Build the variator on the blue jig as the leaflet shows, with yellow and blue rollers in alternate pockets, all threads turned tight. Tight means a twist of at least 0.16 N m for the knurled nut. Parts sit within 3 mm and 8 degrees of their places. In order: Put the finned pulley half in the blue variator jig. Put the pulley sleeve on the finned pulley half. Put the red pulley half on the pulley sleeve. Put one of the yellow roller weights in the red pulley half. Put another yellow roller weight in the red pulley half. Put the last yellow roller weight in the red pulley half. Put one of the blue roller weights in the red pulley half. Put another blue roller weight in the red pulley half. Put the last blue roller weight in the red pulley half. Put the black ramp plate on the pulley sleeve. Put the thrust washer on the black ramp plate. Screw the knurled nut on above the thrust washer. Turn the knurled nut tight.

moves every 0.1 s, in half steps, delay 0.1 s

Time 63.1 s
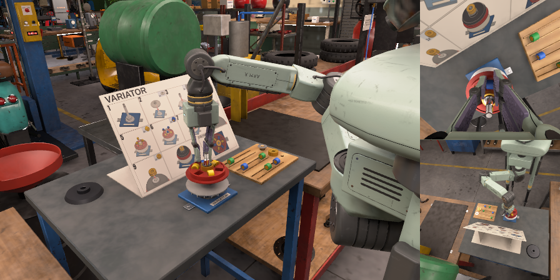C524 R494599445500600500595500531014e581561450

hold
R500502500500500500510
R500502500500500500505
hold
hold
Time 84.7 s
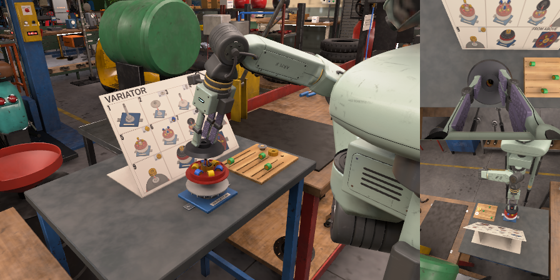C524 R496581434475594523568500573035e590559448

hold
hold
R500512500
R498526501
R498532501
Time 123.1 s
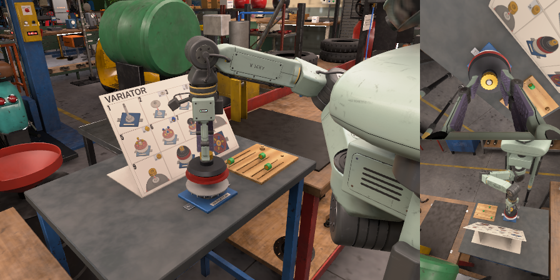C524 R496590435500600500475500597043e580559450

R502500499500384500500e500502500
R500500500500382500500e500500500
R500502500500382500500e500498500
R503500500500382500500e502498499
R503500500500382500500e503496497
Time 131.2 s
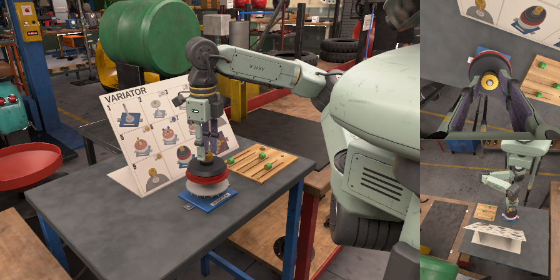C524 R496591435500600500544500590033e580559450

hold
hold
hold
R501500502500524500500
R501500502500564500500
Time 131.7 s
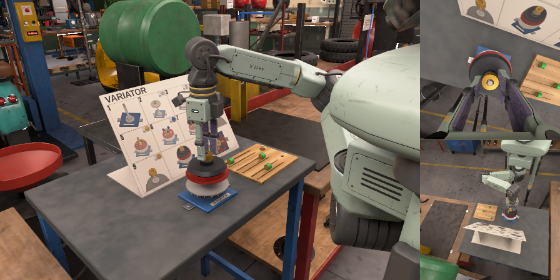C524 R496591435500600500545500589032e580559449

R501500502500594500500
R501500502500602500500
R501500502500608500500e510470484
R500500500500606500500e503486492
R500500500500604500500e502498499
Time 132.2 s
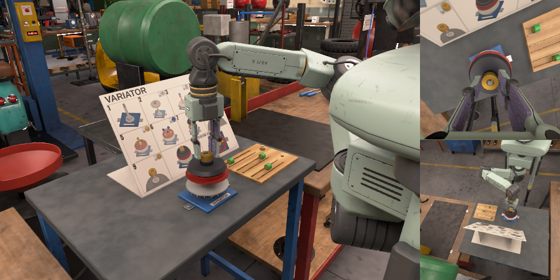C524 R496591435500600500594500533032e584550445

R500500500500606500500e497508505
R498500501500604500500e500498500
R498500501500604500500e500496497
R497500500502610499500e501486492
R500500503502610499500
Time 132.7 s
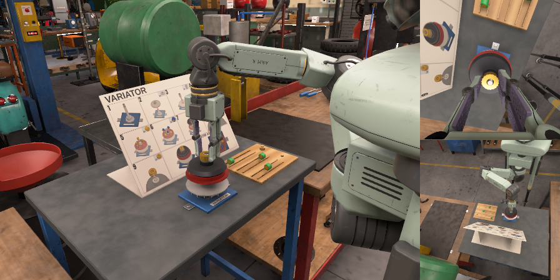C524 R497591435500600500577500436033e584550444

R500500503501586502500
R500500503501544502500
hold
R498500501500504500500
hold
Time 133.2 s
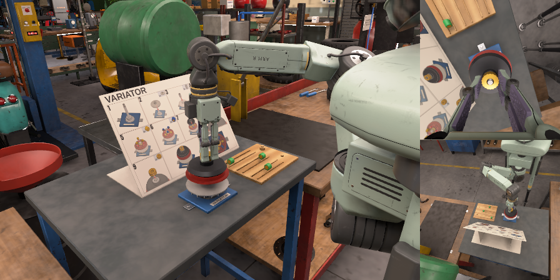C524 R497591435500600500539500408032e586544441

hold
R498500501500500500528
hold
hold
hold
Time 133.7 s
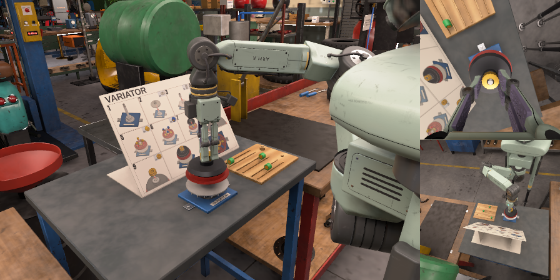C524 R496591435500600500538500408039e585544441

hold
hold
hold
hold
R500488500501494502500
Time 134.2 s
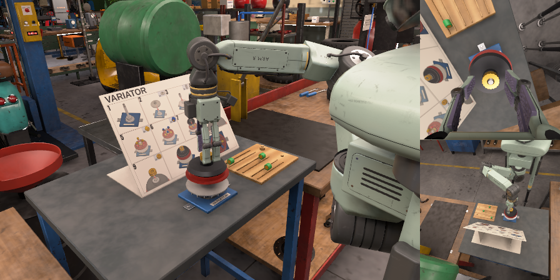C524 R496591435500600500538500408060e585544441

R501466502505484506500
R503446503512466511500e513502499
R508438503520442514500e521512503
R515440505526426515500e532520504
R528444510533422514500e544530504
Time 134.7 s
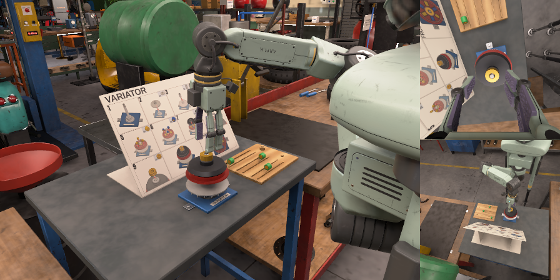C524 R497581435492599508560511420060e588545441

R539452514536424511500
R553462518539424508500
R561470521542424503500
R567474522545428500500e585544482
R565478520546434497500e596532464
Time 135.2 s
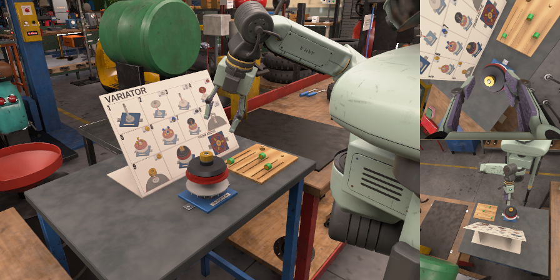C524 R509569439471592527593534485060e603556442

R557480517541446496500e585530463
R539486511531462496500e554530477
R517494507514482498500e522518492
Re504504499
hold
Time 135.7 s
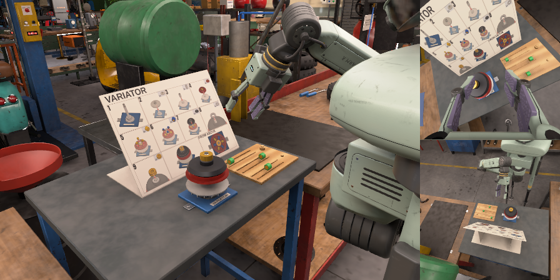C524 R521565443458581540589529535060e621564435

hold
hold
hold
hold
hold
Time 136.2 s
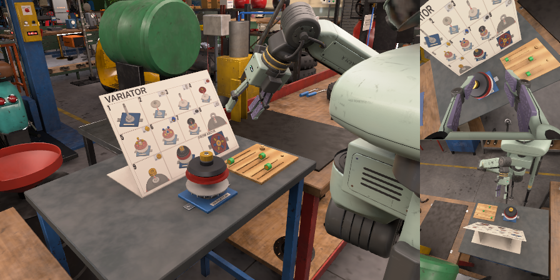C524 R521565443458582540589529535060e620564435

hold
hold
hold
hold
hold
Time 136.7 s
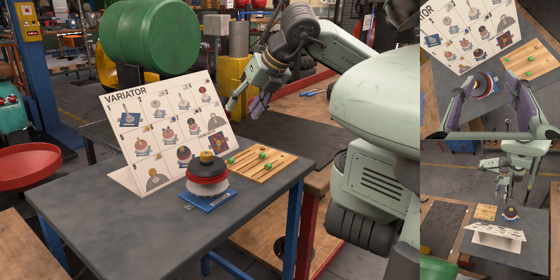C524 R521565443458582540589529534060e620564435

done
